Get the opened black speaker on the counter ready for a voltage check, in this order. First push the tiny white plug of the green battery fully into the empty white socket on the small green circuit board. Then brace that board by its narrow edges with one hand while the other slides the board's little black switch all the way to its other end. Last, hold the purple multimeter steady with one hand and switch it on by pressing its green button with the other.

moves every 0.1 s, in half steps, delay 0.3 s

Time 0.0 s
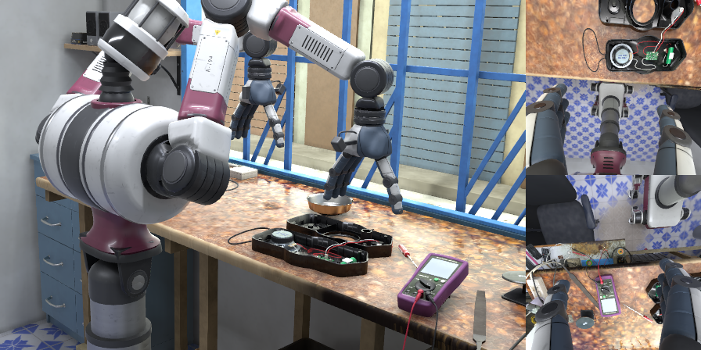C514 R554589561500600500429500570126t500425645i523574647m500574647r477574647e485500587 L501579663500600500571500430126t500576645i523426647m500426647r477426647e423516683

hold
Ri500503499r500503499
Ri500511495r500511495
Ri500517491r500517491
Ri500521487r500521487
Ri500516489r500516489
Ri500511492r500511492
Ri500507495r500507495
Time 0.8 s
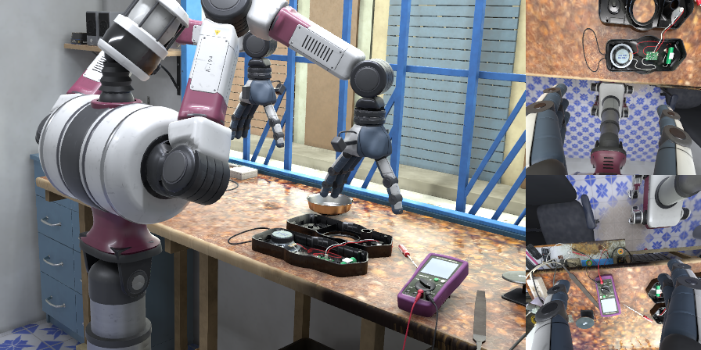C514 R554589561500600500429500570126t500425645i523586641m500574647r477586641e485500587 L501579664500600500571500430126t500576645i523426647m500426647r477426647e423516683

hold
Ri500502498r500502498
R502502502i500501499r500501499
R512510513502500498500
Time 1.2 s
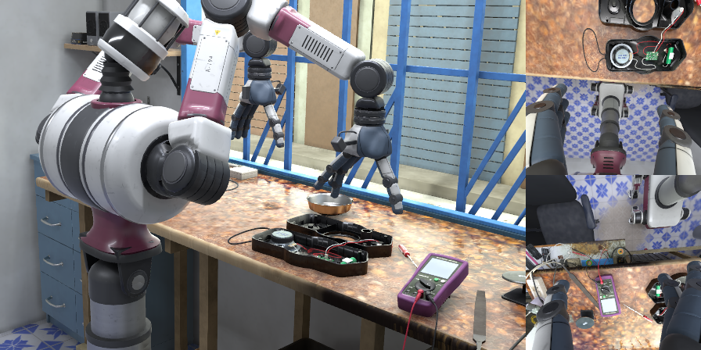C514 R554589561500600500429500570126t500424645i523601630m500574647r477601630e485500587 L501579664500600500571500430126t500576645i523426647m500426647r477426647e423516683

R526526530508500493500i500503497r500503497e520500492
R540542550514502491500e532498485
R552556569519506488500e545500481
R560568591525510487500e558504478
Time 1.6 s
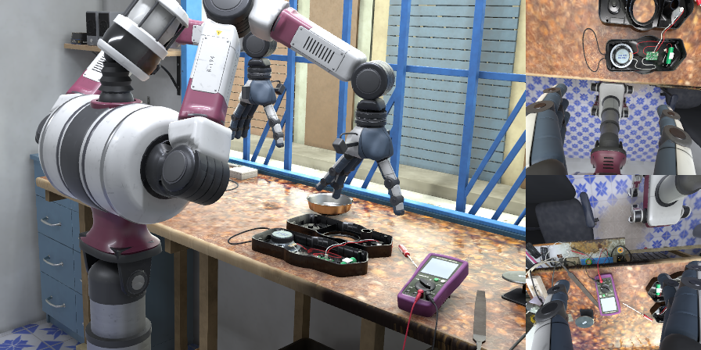C514 R556590564501600501429500570126t500424645i523601631m500574647r477600631e486500587 L501578663500600500571500430126t500576645i523426647m500426647r477426647e423516683

R559574611532516486500e566508471
R558576625536524485500e573510465
R550572634539532488500e579514458
R539562638543542493500e584520453
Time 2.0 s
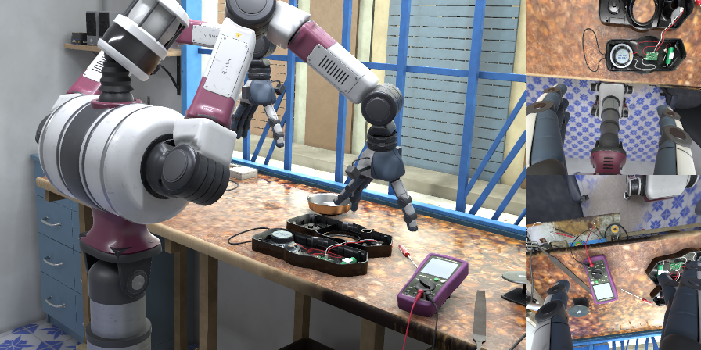C514 R568604581510598516433494574126t500424645i523600631m500574647r477600631e496501584 L501579663500600500571500430126t500576645i523426647m500426647r477426647e423516683

R528552631541554499500e586526445
R517540618539562507500e585532439
R504530601535568516500e584538433
R490518582529570527500e581542430
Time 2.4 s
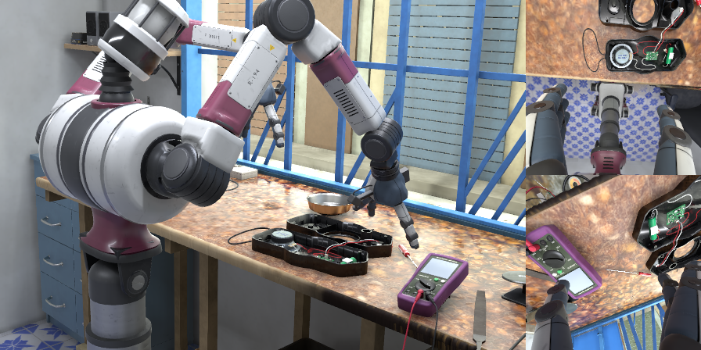C514 R578618610524590538454476586126t500424645i523600631m500574647r477600631e512505577 L501578663500600500571500430126t500576645i523426647m500426647r477426647e423516683

R480506561521570533500e572544432
R474498541513568536500e557542445
R467492528506562536500e544538460
R459488518504554538500e536534465
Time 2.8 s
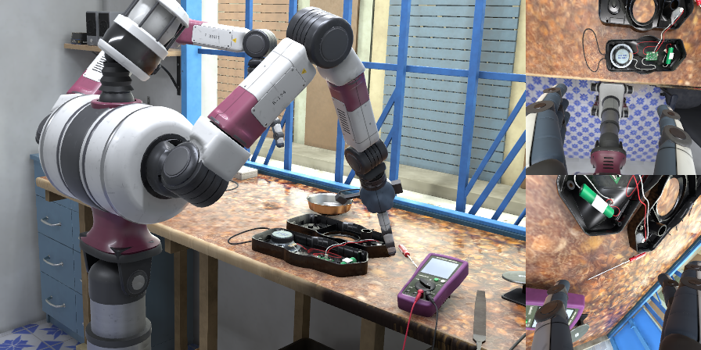C514 R579624628532584543498455589126t500424645i523600631m500574647r477600631e529513565 L501578664500600500571500430126t500576645i523426647m500426647r477426647e423516683

R457484509500546537500e530532468
R461482502499536533500e525528471
R466482499498528528500e520524476
R474486498498520520500e514518483
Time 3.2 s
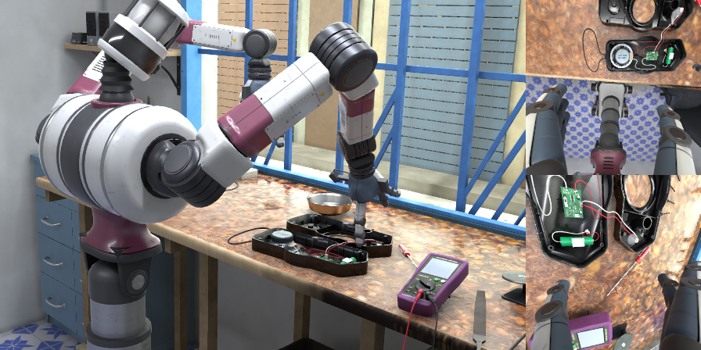C514 R571623635525591533555458572126t500424645i523600631m500574647r477600631e539521555 L501579664500600500571500430126t500576645i523426647m500426647r477426647e423516683

R484490500499510512500e508512490
R492496500499504506500e505506495
Re502502498
hold
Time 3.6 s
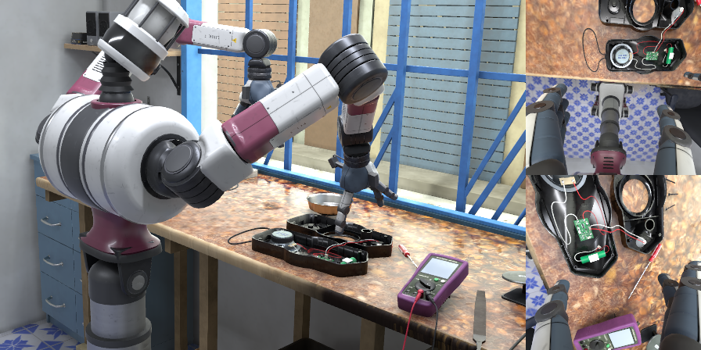C514 R564619635514595528574471560126t500424645i523600631m500574647r477600631e543526550 L501579664500600500571500430126t500576645i523426647m500426647r477426647e423516683

hold
R500502502t500502500i500502498m500499500r500502498
R497506503t500510500m500490500
R495510505t500512500m500488500
R492512507t500511499i500503497m500489499r500503497
R492514510t500508499m500490499
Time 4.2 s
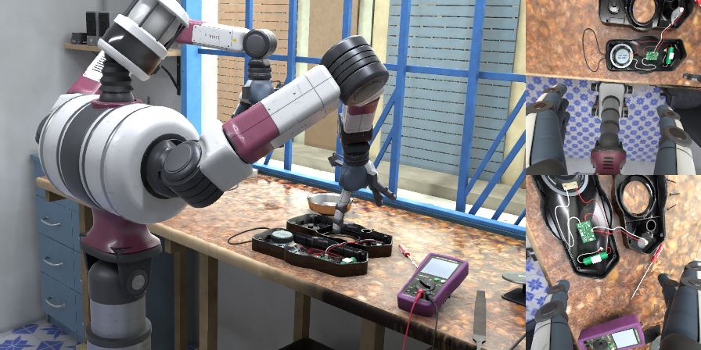C514 R563619635513595528576472559126t500425645i523600631m500573647r477600631e544527550 L501579663500600500571500430126t500576645i523426647m500426647r477426647e423516683

R492516510t500507500m500489500
R492516510t500506500m500488500
R492516508t500507500m500487500
R492516508502500500500t500507500m500488500
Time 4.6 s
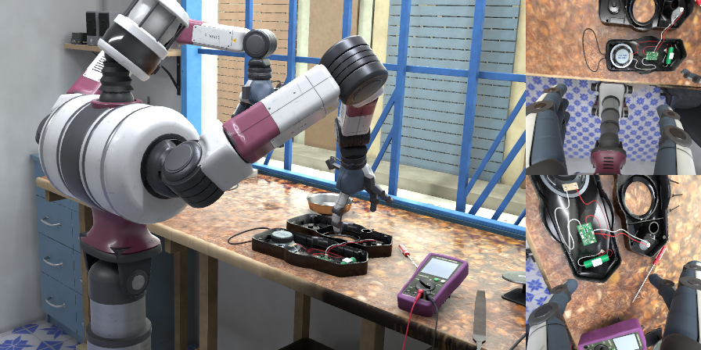C514 R562622637513595527575473560103t500438645i523599632m500559647r477599632e544527553 L501579663500600500571500430126t500576645i523426647m500426647r477426647e423516683

R492516508t500508500m500488500
R494514509t500508500m500488500
R494514509t500509500m500488500
R494516507t500509500m500488500
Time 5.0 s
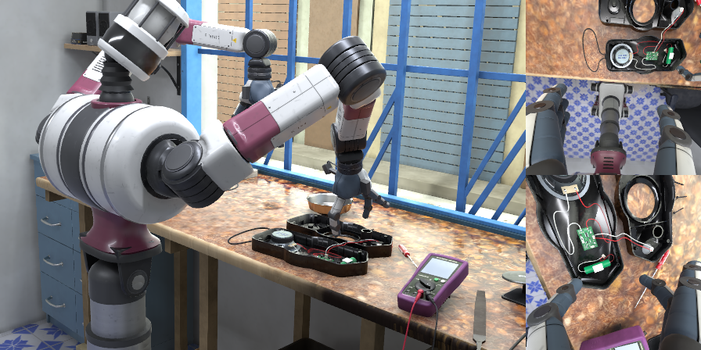C514 R560625639513595528576472559084t500444645i523599632m500546646r477599632e544527556 L501579664500600500571500430126t500576645i523426647m500426647r477426647e423516683

R494514507t500510500m500488500
R495512505t500509500m500488500
R495514503t500511500m500488500
R497514503t500512500m500495500
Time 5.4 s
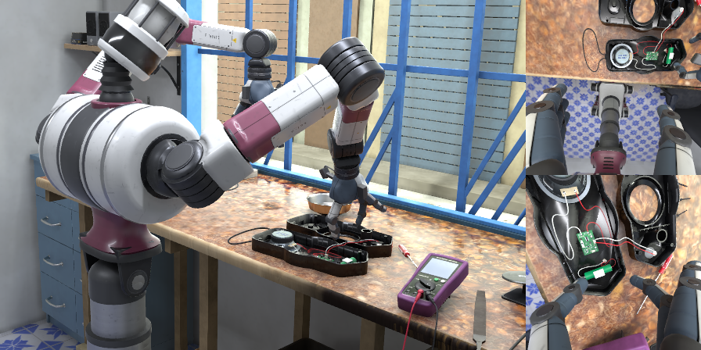C514 R558629641513595528576472559059t500454645i523599632m500530647r477599632e543528560 L501579664500600500571500430126t500576645i523426647m500426647r477426647e423516683

R497512503t500512500m500495500
R497512503t500513500m500496500
R498512502t500513499m500497500
R500510502m500499500
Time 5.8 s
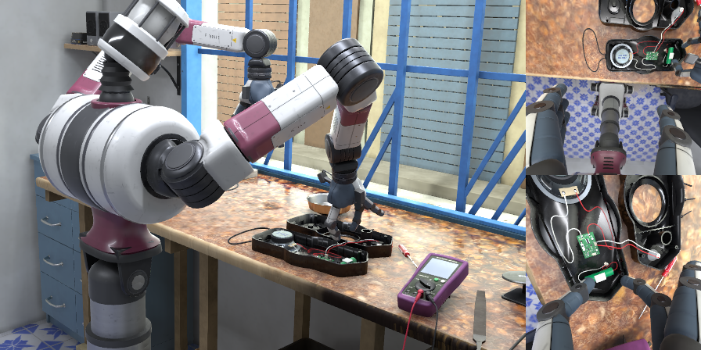C514 R558631642513595528576472559037t500463645i523599632m500518647r477599632e543528562 L501579663500600500571500430126t500576645i523426647m500426647r477426647e423516683

R500510502t500504499i500503498m500493498r500503498
R500512502t500503500i500503497m500499500r500503497
R498512500t500503499m500496498e506510501
R498512500t500508498i500499501m500491497r500499501e506510501
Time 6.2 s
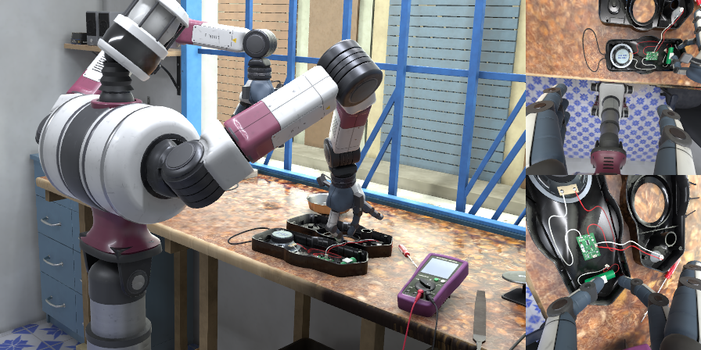C514 R557634642513595528576472559018t500478645i523599632m500515647r477599632e543529564 L501579664500600500571500430126t500576645i523426647m500426647r477426647e423516683

R500510500t500501500i500501499m500501500r500501499e503506505
R500510502t500504499i500499501m500496499r500499501e501504506
R500512502t500500501i500501499m500507502r500501499e501504506
R500512500i500503497r500503497e501504506
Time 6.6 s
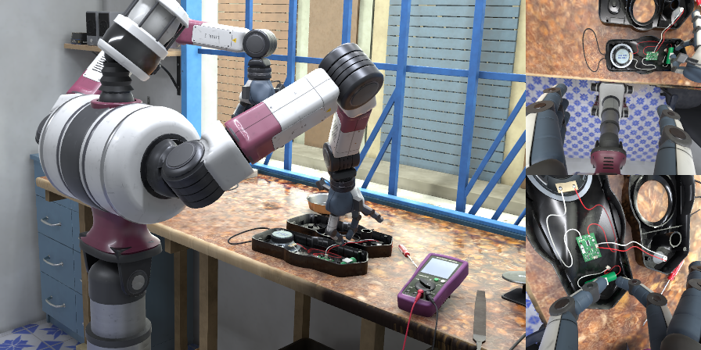C514 R557636642513595528576472559012t500481644i523601630m500511645r477601630e544531565 L501579664500600500571500430126t500576645i523426647m500426647r477426647e423516683

R500508500e499502506
R498506500
R498504500
R500504500i500504497r500504497
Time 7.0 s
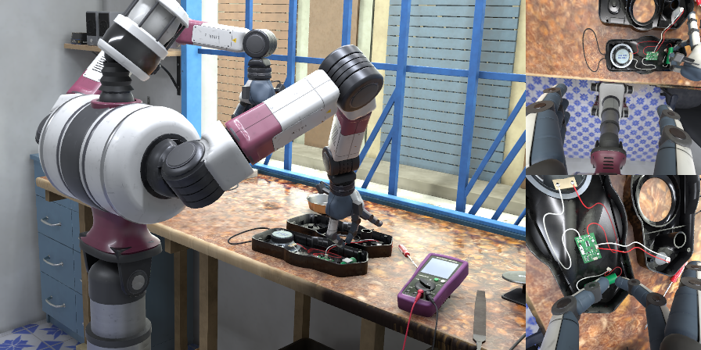C514 R557639643513595528576472559009t500484644i523600631m500511646r477600631e544532566 L501579664500600500571500430126t500576645i523426647m500426647r477426647e423516683

hold
Ri500502498r500502498
hold
hold
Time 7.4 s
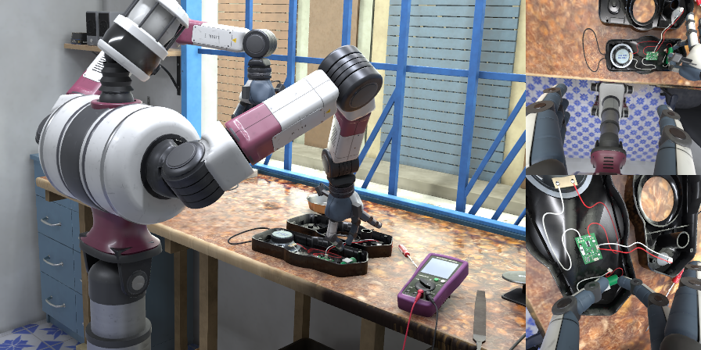C514 R557640643513595528576472559012t500484645i523601631m500514646r477601631e544532567 L501578664500600500571500430126t500576645i523426647m500426647r477426647e423516683

R500502500
R500506500
R500510500
R498512500
R498512500
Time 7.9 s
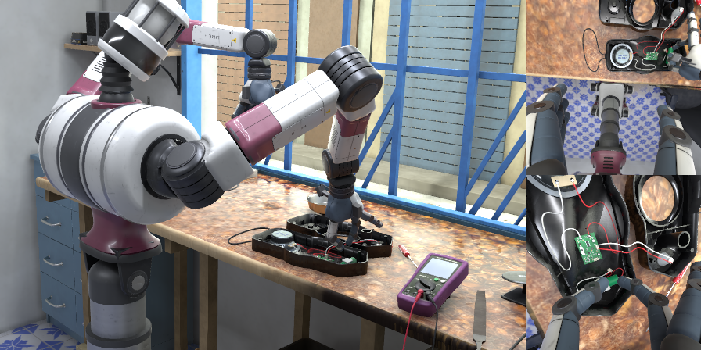C514 R557641643513595528576472559012t500484645i523603629m500514646r477603629e544532567 L501579663500600500571500430126t500576645i523426647m500426647r477426647e423516683

R498512500
R500512500
R500512500
R500512498
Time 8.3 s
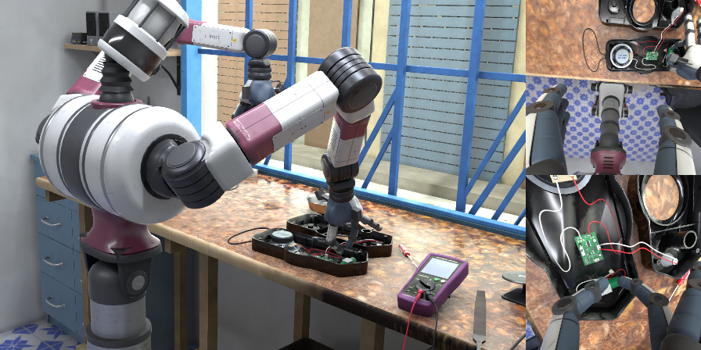C514 R556643643513595528576472559012t500484645i523603629m500514646r477603629e544533569 L501579664500600500571500430126t500576645i523426647m500426647r477426647e423516683

R500510498
R498510500
R498512500
R500512500
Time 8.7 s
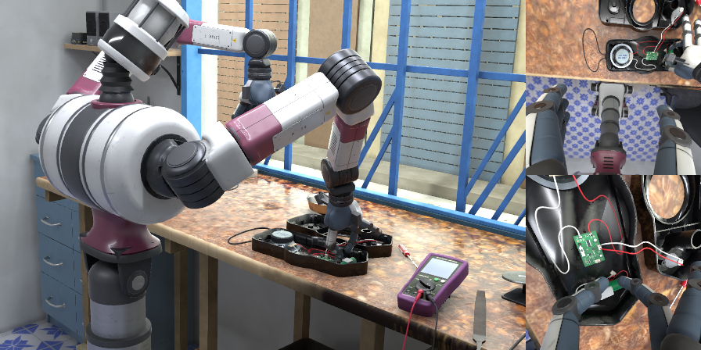C514 R556646642513595528576472559012t500484645i523603629m500514646r477603629e544533570 L501579664500600500571500430126t500576645i523426647m500426647r477426647e423516683

R500508500
R500506500
R500504500
R500504500
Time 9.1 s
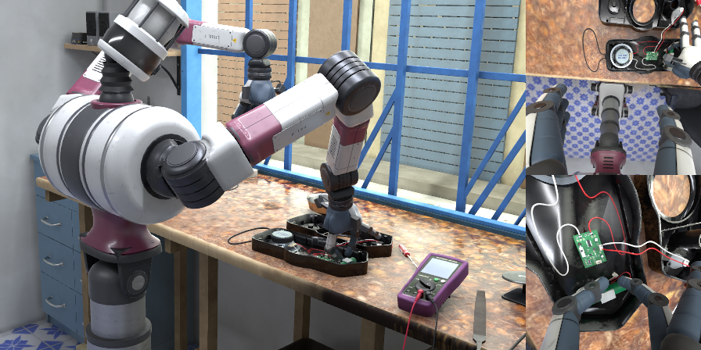C514 R556648642513595528576472559012t500484645i523603629m500514646r477603629e544534572 L501579664500600500571500430126t500576645i523426647m500426647r477426647e423516683

hold
R500502500
R500502500
R500504500
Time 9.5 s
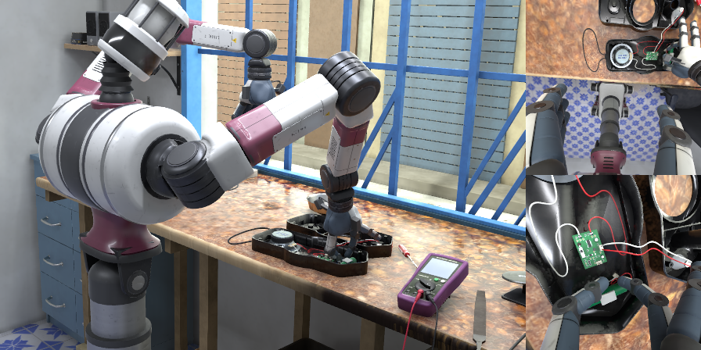C514 R556649643513595528576472559012t500484645i523603629m500514646r477603629e544535573 L501579664500600500571500430126t500576645i523426647m500426647r477426647e423516683

hold
R500502500
R500500500
hold
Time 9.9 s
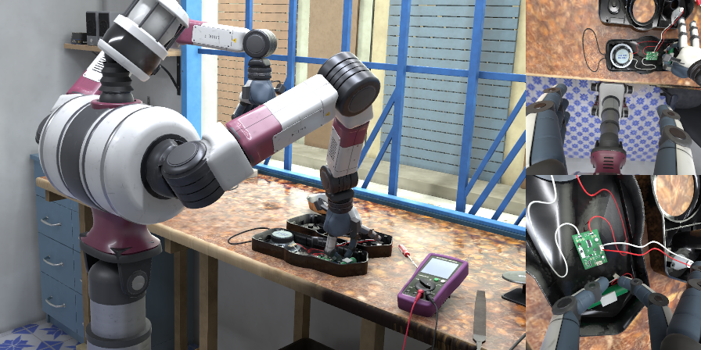C514 R556649642513595528576472559012t500484645i523603629m500514646r477603629e544535573 L501579663500600500571500430126t500576645i523426647m500426647r477426647e423516683

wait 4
Rt500504500m500496500
hold
Rt500505500m500496500
Rt500505500m500496500
Rt500504500m500496500
Rt500505500m500496500
Rt500505500m500495500
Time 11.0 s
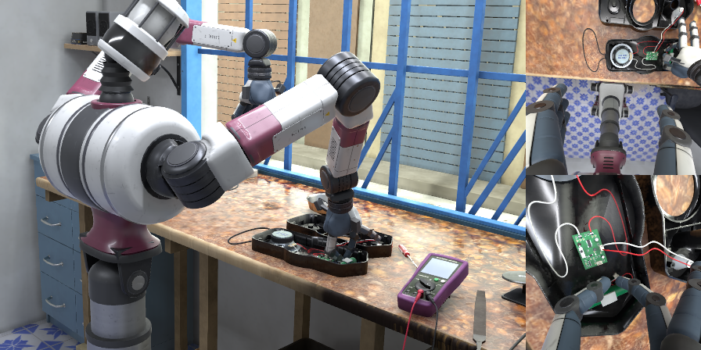C514 R556649642513595528576472559005t500488645i523603629m500510646r477603629e544535573 L501579664500600500571500430126t500576645i523426647m500426647r477426647e423516683

Rt500505500m500495500
Rt500505500m500494500
Rt500502499m500497499
Rt500507497i500498502m500489495r500498502
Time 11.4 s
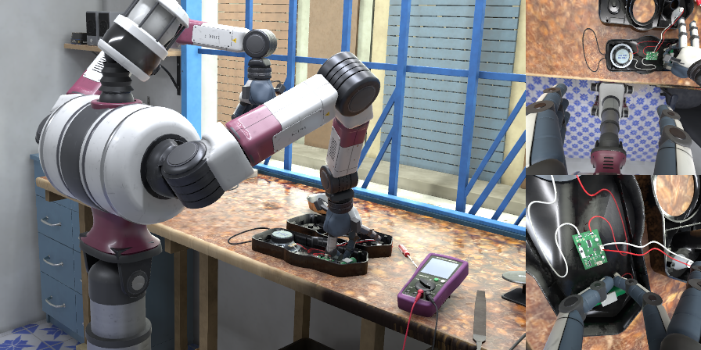C514 R556649642513595528576472559000t500492645i523603629m500507647r477603629e544535573 L501579664500600500571500430126t500576645i523426647m500426647r477426647e423516683

Rt500513494i500494505m500481490r500494505
Rt500515493m500477488
Ri500494505r500494505
Ri500494505r500494505
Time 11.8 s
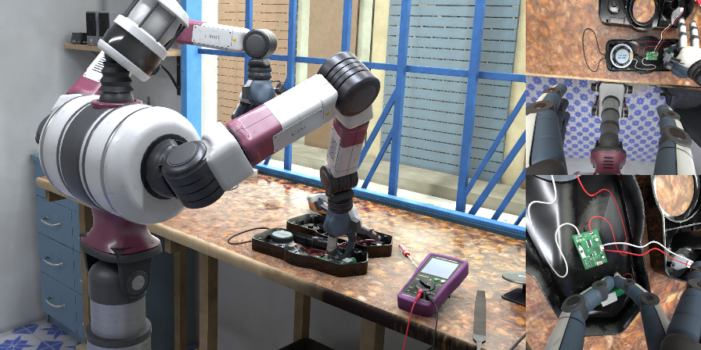C514 R556649642513595528576472559000t500493646i523603629m500506648r477603629e544535573 L501579664500600500571500430126t500576645i523426647m500426647r477426647e423516683

Ri500494505r500494505
Ri500493505r500493505
hold
hold
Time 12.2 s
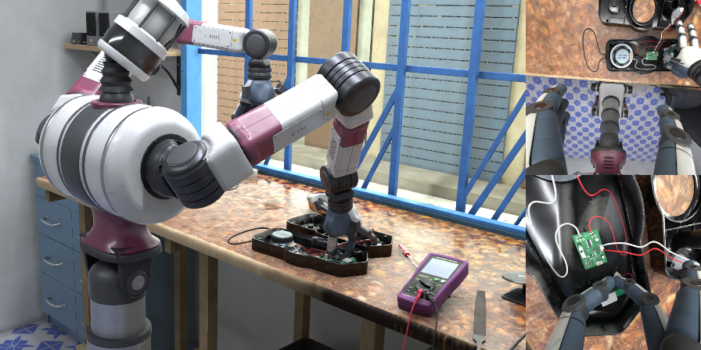C514 R556649642513595528576472559000t500494645i523596635m500506648r477596635e544535573 L501579664500600500571500430126t500576645i523426647m500426647r477426647e423516683

R500498502i500498501r500497501
R499496504i500497502r500497502
R497494503i500497502r500496502
R497492503r500495502
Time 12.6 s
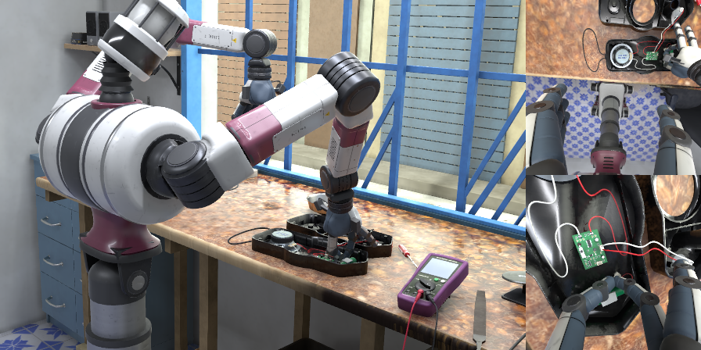C514 R556649642513595528576472559000t500494645i523589640m500506648r477589640e544535573 L501579664500600500571500430126t500576645i523426647m500426647r477426647e423516683

Ri500499500r500498501
R500496502r500497502
Rr500496502
Ri500497502r500497501
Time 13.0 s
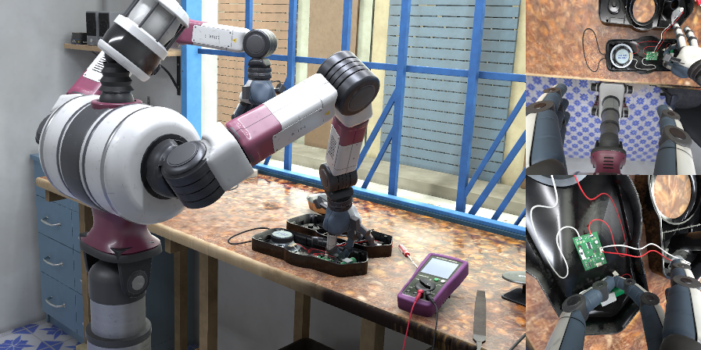C514 R556648643513595528576472559000t500494645i523586642m500506648r477584643e544534573 L501579664500600500571500430126t500576645i523426647m500426647r477426647e423516683

Ri500495502r500499500
Ri500496502r500499500
Rr500498501
Ri500497501
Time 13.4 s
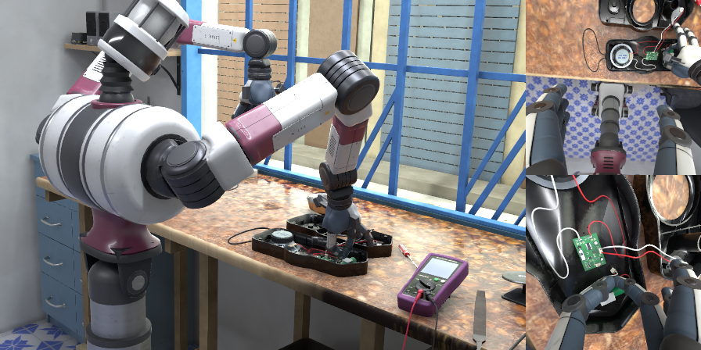C514 R556648643513595528576472559000t500494645i523585642m500506648r477581644e544534573 L501579664500600500571500430126t500576645i523426647m500426647r477426647e423516683

hold
hold
R498498500
R498496502
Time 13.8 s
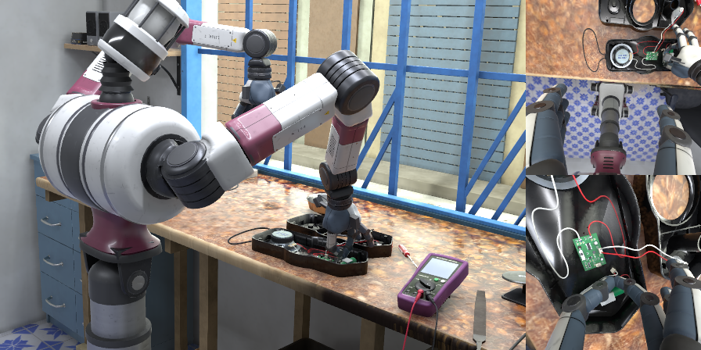C514 R556648643513595528576472559000t500494645i523581644m500506648r477579645e544534573 L501579664500600500571500430126t500576645i523426647m500426647r477426647e423516683

R500494502
R500492502
R500494502
R500496500
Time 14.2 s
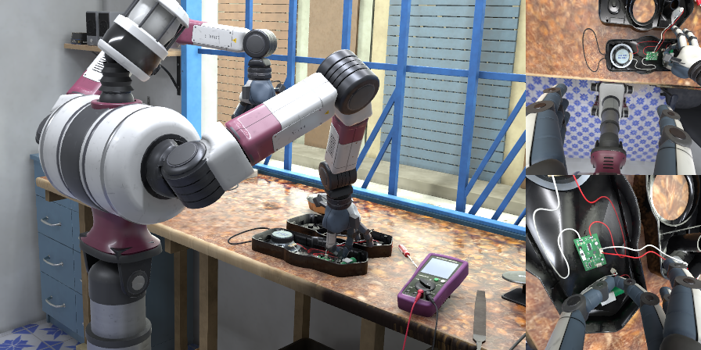C514 R555647643513595528576472559000t500494645i523578645m500506648r477578645e544534573 L501579664500600500571500430126t500576645i523426647m500426647r477426647e423516683

R500496500
Rm500478488
Rt500508495i500506497m500485491r500506497
Rt500498498i500516491m500498496r500514492
